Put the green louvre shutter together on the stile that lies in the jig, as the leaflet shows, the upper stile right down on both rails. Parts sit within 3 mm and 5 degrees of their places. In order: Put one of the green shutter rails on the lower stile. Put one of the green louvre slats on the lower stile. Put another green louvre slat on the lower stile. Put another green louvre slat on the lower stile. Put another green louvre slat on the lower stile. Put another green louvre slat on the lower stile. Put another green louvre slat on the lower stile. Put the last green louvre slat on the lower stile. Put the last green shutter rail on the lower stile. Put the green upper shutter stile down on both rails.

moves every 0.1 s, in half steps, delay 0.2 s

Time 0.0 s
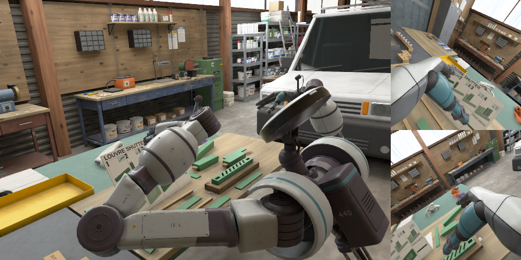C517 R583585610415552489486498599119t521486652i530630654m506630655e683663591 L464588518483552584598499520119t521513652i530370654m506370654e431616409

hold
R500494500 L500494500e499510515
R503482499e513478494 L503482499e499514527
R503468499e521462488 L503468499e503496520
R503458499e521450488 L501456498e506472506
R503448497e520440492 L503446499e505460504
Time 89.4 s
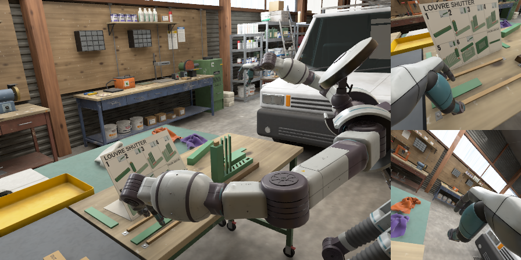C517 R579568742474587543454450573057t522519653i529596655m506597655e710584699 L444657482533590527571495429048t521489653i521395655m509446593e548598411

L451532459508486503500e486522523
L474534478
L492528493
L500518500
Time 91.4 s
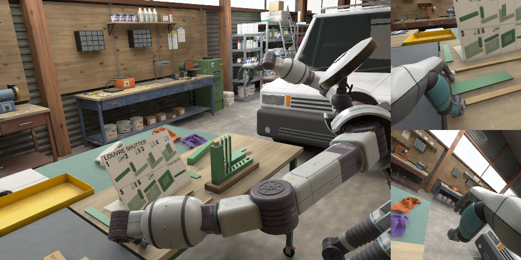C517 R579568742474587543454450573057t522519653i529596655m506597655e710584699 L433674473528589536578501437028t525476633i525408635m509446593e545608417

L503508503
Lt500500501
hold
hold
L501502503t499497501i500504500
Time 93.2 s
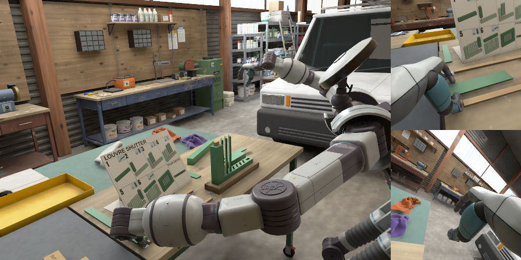C517 R579568742474587543454450573057t522519653i529596655m506597655e710584699 L433672474525591533578502437017t524469634i526417636m509446588e546604413

L507444509479500518500m500500496
L512442513476502519500i501507497m500500496
L517438519476502519500t500494498i501508497m500499497e523454472
L519436524478500520500t500493497i501509496m500499498
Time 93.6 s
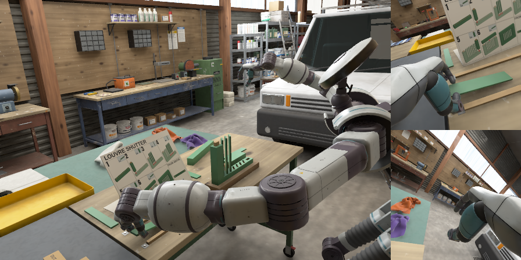C517 R579568742474587543454450573057t522519653i529596655m506597655e710584699 L434662475514597520577502437017t524469634i525417636m509446582e550597407

L520432526482500515500t501492497i502510496m500498498
L522434527486500510500t501491496i502511495
L517432523491500507500t501490496i502512495
L515428518494500504500t500489496e503474497
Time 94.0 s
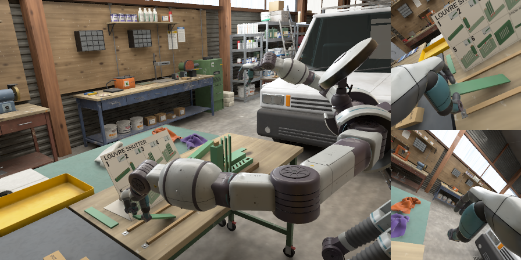C517 R579568743474587543454450573057t522519653i529596655m506597655e710584699 L438648479502600505577502436018t524469634i526417636m509444579e554589403

L512424515i502513495e503470499
L511422512t500492497i502509496
L509426512t500493497
L505430510t500495497i501507497
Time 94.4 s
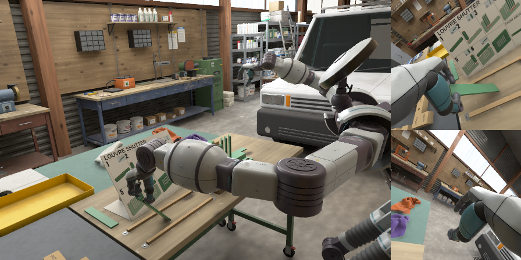C517 R579569742474587543454450573057t522519653i529596655m506597655e710585699 L441632483498600501577502437018t524469634i526417636m509444579e555584402

L504450506
L503468503
L502486501t500495498i501507497
L500494500
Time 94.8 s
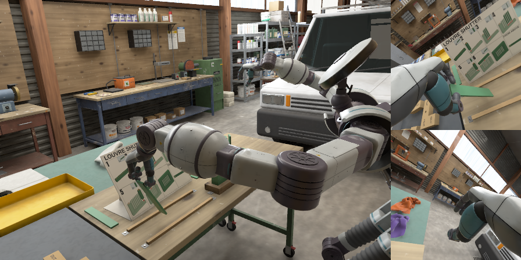C517 R579568743474587543454450573057t522519653i529596655m506597655e710585699 L442619484498600501577502436018t524469634i526417636m509444579e554581403

hold
hold
L511496506499502502500
L525488513497504501500t500494497i501508497
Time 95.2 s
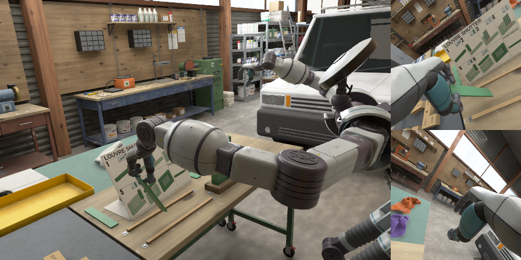C517 R579568742474587543454450573057t522519653i529596655m506597655e710585699 L442618485499600501577502436018t524469634i526417636m509444579e554581403

L543478523497508503500
L560470534494510504500e519486483
L578462542494512504500t500493497i502509496
L589456548494514504500t500491497i502511496
